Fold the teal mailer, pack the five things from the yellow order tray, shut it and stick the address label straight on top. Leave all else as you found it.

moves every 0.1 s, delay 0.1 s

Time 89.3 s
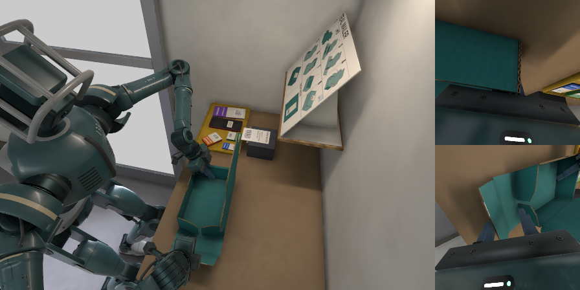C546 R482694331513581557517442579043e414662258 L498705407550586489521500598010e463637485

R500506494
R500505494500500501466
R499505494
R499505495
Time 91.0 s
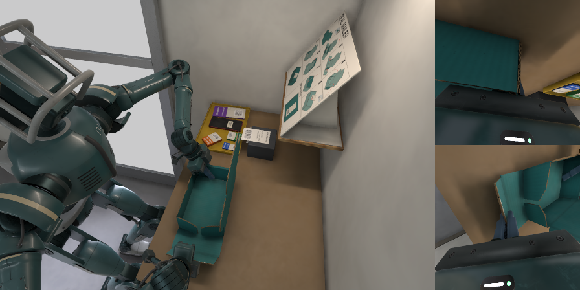C546 R481697328512582557517442580002e412662258 L498705407549586489521501598010e463637485

R503491503490501502500
R503491504490501502500
R503490505490501502500
R503489507490501502500
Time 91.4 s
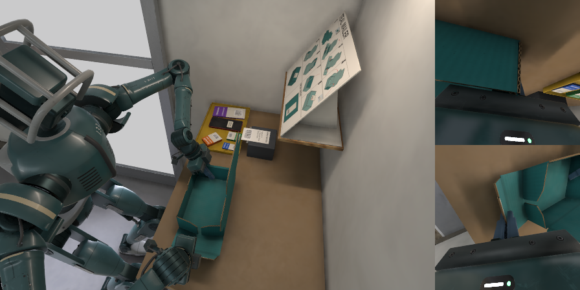C546 R481694329510588546519453586002e417660260 L498705407550586488521501598010e463637485

R504488508490500502500
R504487510490500502500
R503487511489501502500
R503487513489501502500
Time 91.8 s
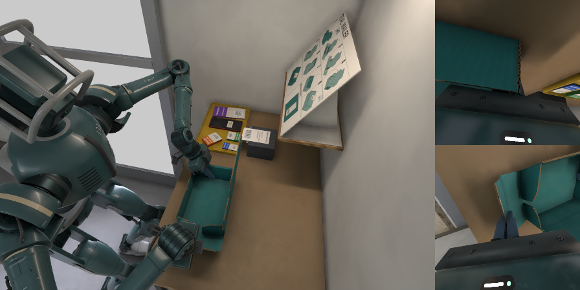C546 R482688332506595530520469593002e429656266 L498705407550586488521501598010e463637486

R504488514489501502500
R505488515488500502500
R505489517488500502500
R505490518489500502500e523479523
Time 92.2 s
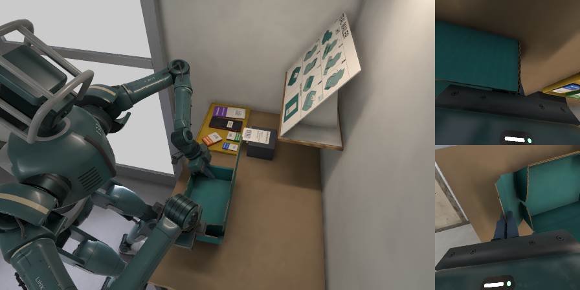C546 R483684337503599516521484597002e437652272 L498705407550586488521501598010e463637486

R505492518489501502500e521475523
R505493518489501502500e518473524
R505494519490500502500e518473528
R505496520490500502500e515474528
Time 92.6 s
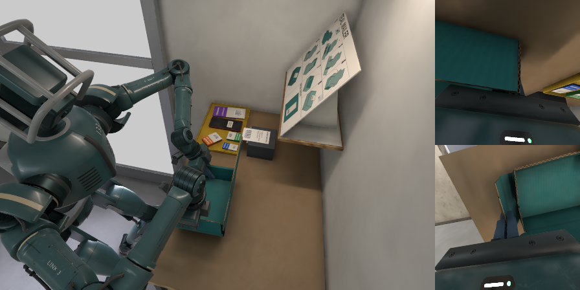C546 R485680345500600499521501598002e447642283 L498705407550586488521501598010e463637486

R505497520491500502500e514476530
R505497519492500502528e510478527
R503494511497500501500e504482515
R502492503502500499500e497488499
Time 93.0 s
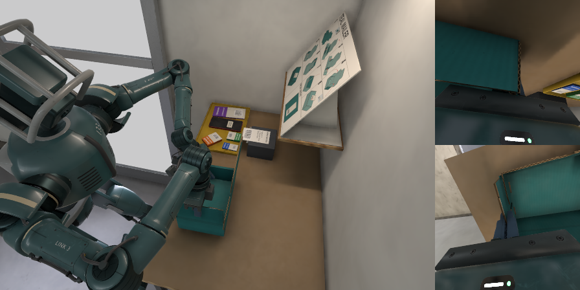C546 R487678353496599484521517596010e453630297 L498705407550586488521501598010e463637485

R501491497504500499500e494490492
R500492496505500499526e493492489
R498493487507500499500e488497478
R496495479509500498500
